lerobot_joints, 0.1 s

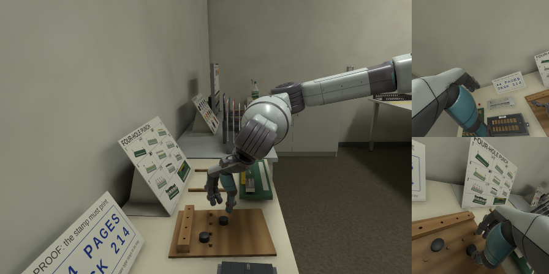R joints 101 34 -88 97 46 -105 121, 777 -164 75, 0 0 -100, 49 -87 0, 42, tips 21 27 153, 34 89 155, 9 89 154. L joints 136 41 -71 99 76 -103 61, 724 148 590, 0 0 -100, -99 -12 0, 119, tips 22 14 152, 30 -130 154, 6 -130 154. Torso joints 449. Camera 868 541 479, -7 -96 -26, -100 8 -4
{"right_j1.pos": 101.1, "right_j2.pos": 34.0, "right_j3.pos": -88.0, "right_j4.pos": 96.8, "right_j5.pos": 45.5, "right_j6.pos": -105.3, "right_j7.pos": 121.2, "right_grip.pos": 35, "right_thumb_x.pos": 21.4, "right_thumb_y.pos": 27.2, "right_thumb_z.pos": 152.8, "right_index_x.pos": 34.1, "right_index_y.pos": 89.4, "right_index_z.pos": 154.7, "right_middle_x.pos": 9.4, "right_middle_y.pos": 89.1, "right_middle_z.pos": 154.3, "left_j1.pos": 136.4, "left_j2.pos": 40.6, "left_j3.pos": -71.1, "left_j4.pos": 99.5, "left_j5.pos": 76.3, "left_j6.pos": -103.0, "left_j7.pos": 60.6, "left_grip.pos": 100, "left_thumb_x.pos": 21.5, "left_thumb_y.pos": 13.6, "left_thumb_z.pos": 151.9, "left_index_x.pos": 29.9, "left_index_y.pos": -129.6, "left_index_z.pos": 153.6, "left_middle_x.pos": 5.8, "left_middle_y.pos": -130.1, "left_middle_z.pos": 154.5, "t1.pos": 448.7}

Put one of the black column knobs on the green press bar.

{"right_j1.pos": 100.1, "right_j2.pos": 33.9, "right_j3.pos": -88.2, "right_j4.pos": 96.5, "right_j5.pos": 44.7, "right_j6.pos": -104.6, "right_j7.pos": 121.5, "right_grip.pos": 35, "right_thumb_x.pos": 21.5, "right_thumb_y.pos": 27.6, "right_thumb_z.pos": 152.8, "right_index_x.pos": 34.1, "right_index_y.pos": 88.6, "right_index_z.pos": 153.9, "right_middle_x.pos": 9.3, "right_middle_y.pos": 88.3, "right_middle_z.pos": 154.2, "left_j1.pos": 136.4, "left_j2.pos": 40.5, "left_j3.pos": -71.1, "left_j4.pos": 99.4, "left_j5.pos": 76.3, "left_j6.pos": -103.0, "left_j7.pos": 60.7, "left_grip.pos": 100, "left_thumb_x.pos": 21.5, "left_thumb_y.pos": 13.6, "left_thumb_z.pos": 151.9, "left_index_x.pos": 29.9, "left_index_y.pos": -129.6, "left_index_z.pos": 153.6, "left_middle_x.pos": 5.8, "left_middle_y.pos": -130.1, "left_middle_z.pos": 154.5, "t1.pos": 448.6}
